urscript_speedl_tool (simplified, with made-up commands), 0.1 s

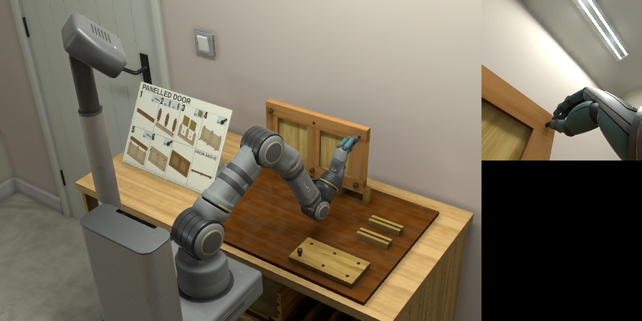R 252 1041 1684, 62 -7 78, 12 -98 -18, 6, tips 15 31 105, 19 50 105, 6 49 105. Base. Camera 1269, -3 54 84, 100 6 0

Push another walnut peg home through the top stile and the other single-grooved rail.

speedl(in_tool([0.000, 0.001, 0.004, -0.03, 0.01, -0.36]), a=5)
rq_move(255)
set_thumb([0.000, 0.000, 0.000])
set_index([0.005, -0.013, -0.010])
set_middle([0.000, 0.000, 0.000])
set_base([0.000, 0.000, 0.00])
